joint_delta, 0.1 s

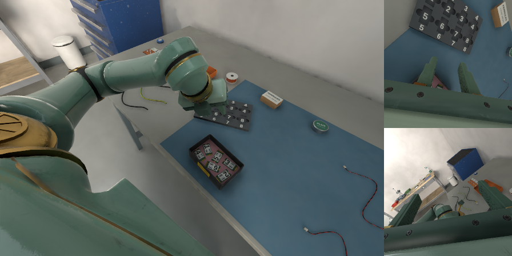R joints 90 26 -40 125 -128 64 35, 432 43 456, 34 94 -7, 86 -34 -39, 110. L joints 65 50 -51 138 -164 119 61, 460 181 117, 47 -15 -87, 41 -84 36, 41. Torso joints 251. Camera 164 44 455, 49 36 -79, 59 -81 0

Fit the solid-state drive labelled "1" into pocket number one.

R501500501500501500500500 L675441305503506603649491
